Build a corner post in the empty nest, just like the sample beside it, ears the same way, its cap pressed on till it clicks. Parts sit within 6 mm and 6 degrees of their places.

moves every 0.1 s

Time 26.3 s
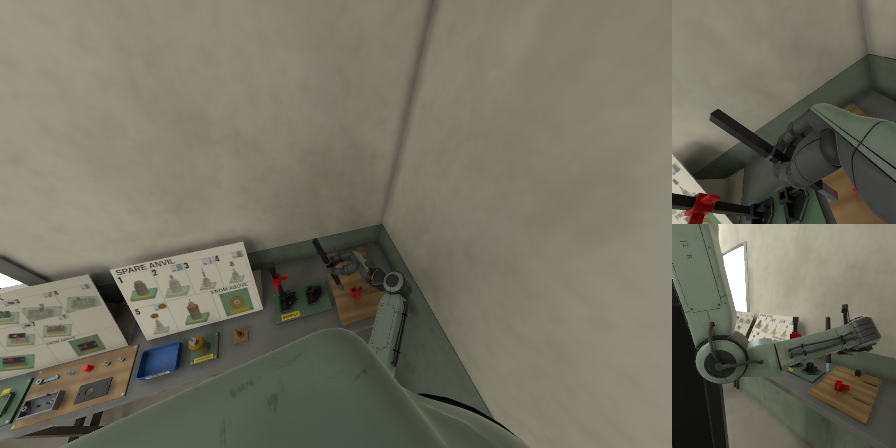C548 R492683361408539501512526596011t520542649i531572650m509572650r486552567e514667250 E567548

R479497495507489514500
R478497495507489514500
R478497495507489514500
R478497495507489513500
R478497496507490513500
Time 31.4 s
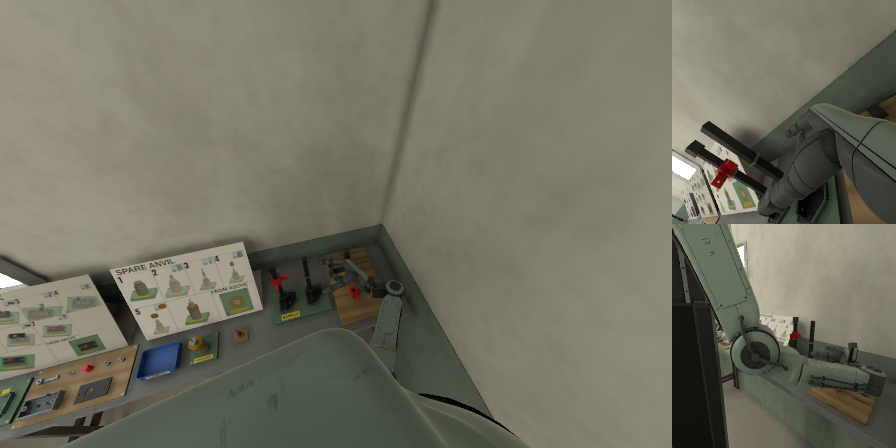C548 R486693358403509477478502597077t520491649i521622649m508552596r486549580e520663265 E567548

Rm500499493
Rm500500495
Ri499496501
R504500499501501496500t500503501i499490502
R511502498501503491500t500507501i499487502
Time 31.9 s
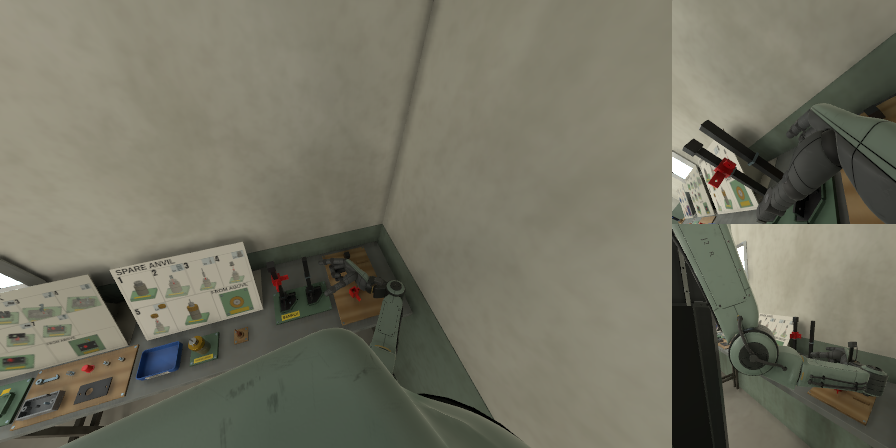C548 R486693357403511478478502598079t519488648i519620649m508552590r486549580e520663265 E567548

R515503497500505488500t500510501i500487501m500500499
R515503497500505487500t500511500i500489500
R514503497501505487500t500510500i500490500
R514503498501504487500t500511500i500490500
R515504498500504487500t500511500i500489500
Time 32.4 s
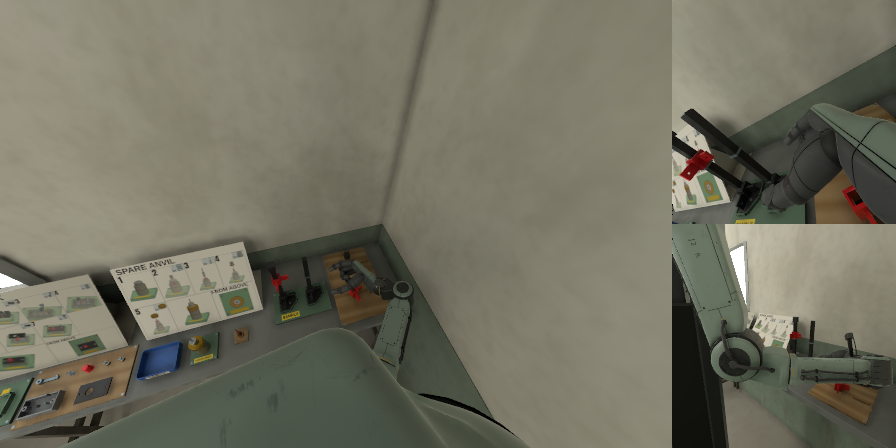C548 R495696356407534487488506599054t519504649i519602650m508552589r486549580e518666257 E567548

R515504498500505486500t500511500i500489500
R513503497501505487500t500510500i500495500
R513503497501504487500t500510500i500496500
R514504497500504487500t500499500
R515504498500505487500t501502500i501492499m500500499r500500499
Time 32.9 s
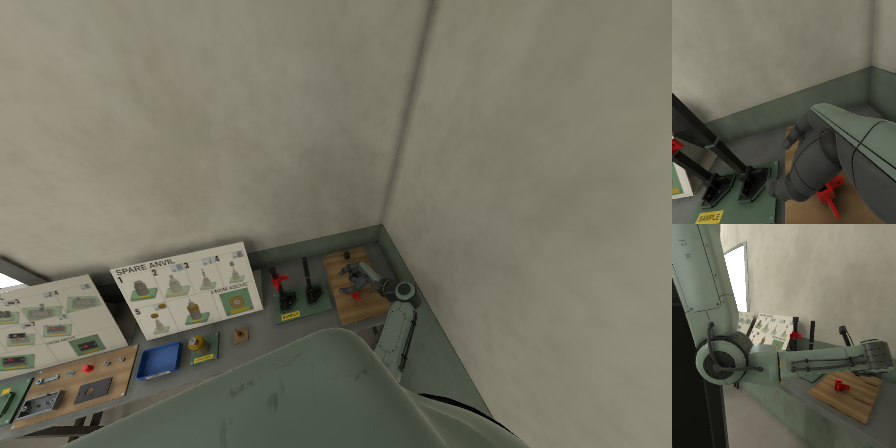C548 R503699356418557495499507600035t519518649i519592650m508552589r486549580e516667251 E567548

R514504497500505487500t500501500i500497500m500501500r500499500
R513504497500504487500t500505500i500499500
R512504498501504487500t500505500m500500501r500500501
R512504498501504487500t500503500i500498500
R513504498500505486500t500507499i501492499m500500498r500501498
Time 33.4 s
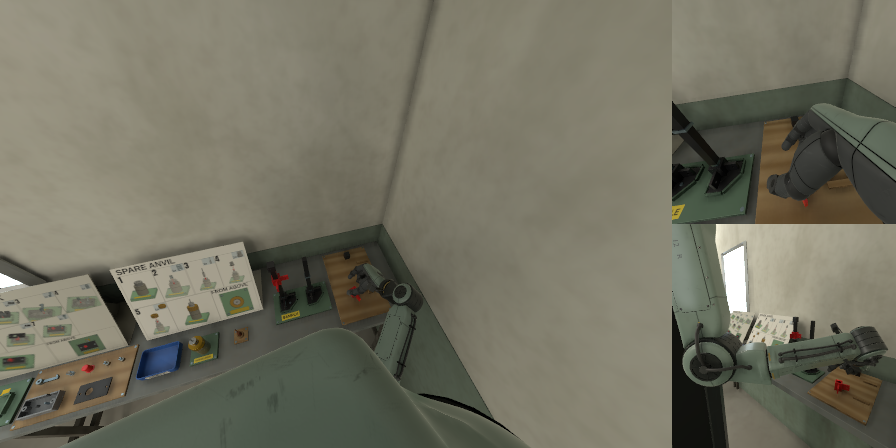C548 R512703355436577503510504599030t520522649i520588650m508552590r486548580e513668245 E567548

R513505497500505486500t500502500i500501500m499500500r500500499
R512506498500504487500i500503500m500500501
R512507498500504488500r500500501
R511510498501504489500
R508513498501503491500
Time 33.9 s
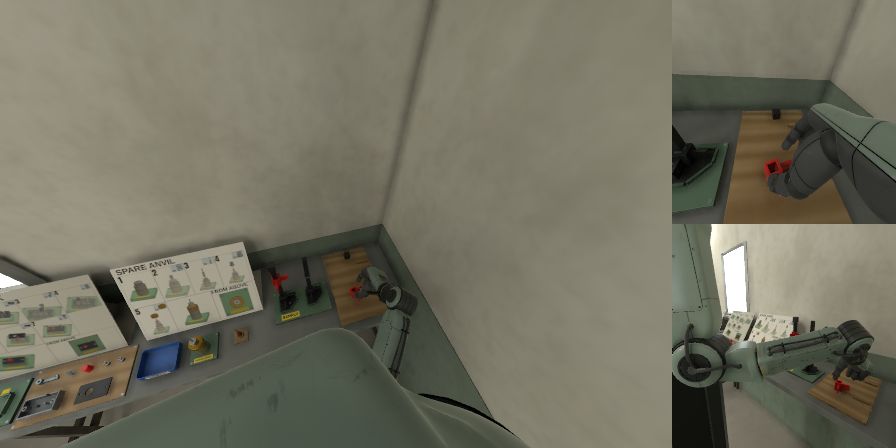C548 R520708353455589508519500598028t520523649i520589650m508552590r486549579e510668240 E567548

R505509499500502494500
hold
R500501500
hold
hold
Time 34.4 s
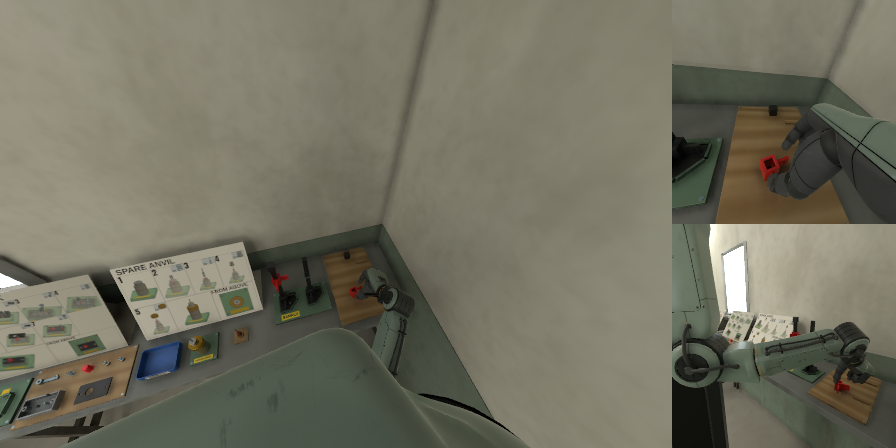C548 R520709353459591508520500598028t520523649i520589650m508552590r486549580e510668239 E567548

R497508501
R492520503t500502500
R493523502500499500500t500506500i500496500
R497519501t500506500i500495500
R500511500t500505500
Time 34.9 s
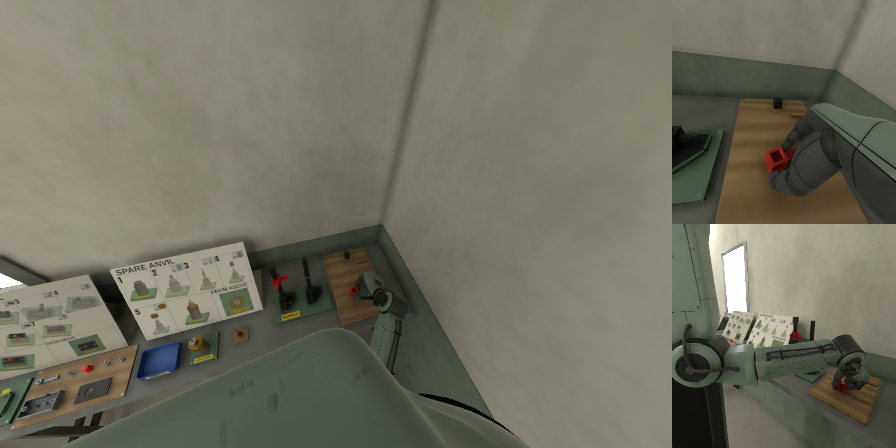C548 R518719354459591508519500598021t520529649i520586650m508552590r486549580e510668239 E567548

Rt500505500i500495500
Rt500504500i500495500
Rt499505500i500495500
Rt499505500i500495500
Rt500502499i500498499
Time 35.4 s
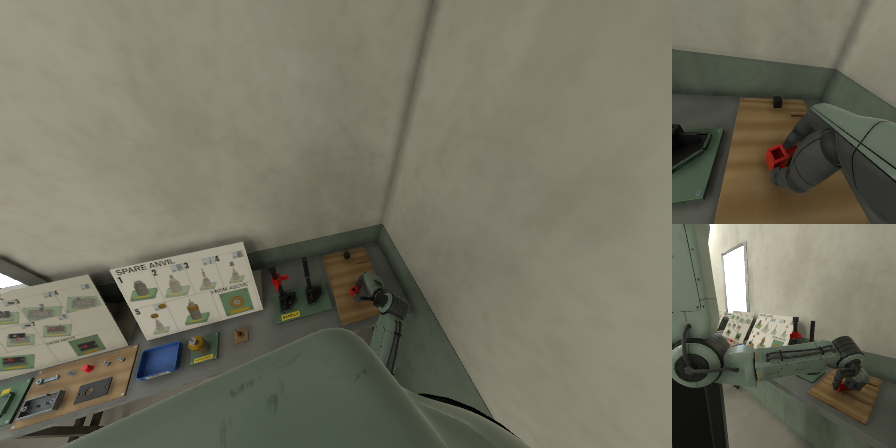C548 R518719354459591508519500598015t519533649i520582650m508552590r486549580e510668239 E567548

R500494500t501506498i501493498m500500498r500500499
R499486500t502510497i502489497m500499496r500500496
R497471500500501500500t502513497i502488497
R494457499501502500500t501512497m500500496r500500496
R488450497503504500500m500500496r500500497
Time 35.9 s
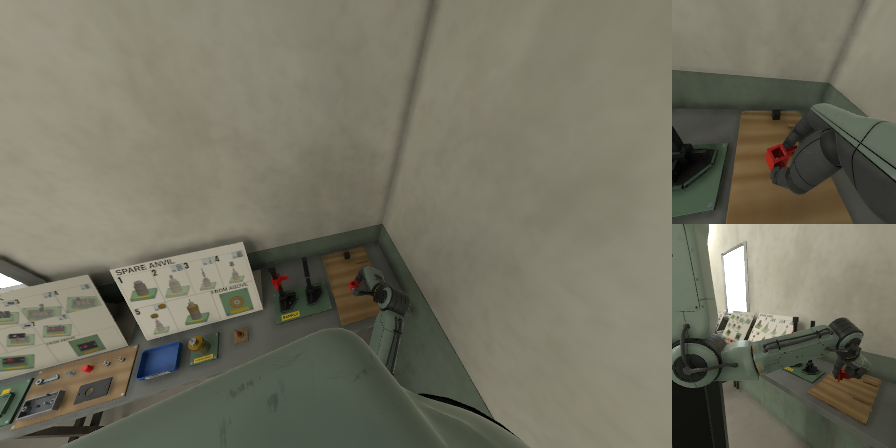C548 R516704354459591511522498598012t520535648i521580650m508552585r486549575e509668238 E567548

R481450495504506501500i501488497m500500496r500500497
R477452494504507501500m500500496r500501497
R476452495504507501500
R476453495504507501500m500500496r500501497
R477453495504507501500
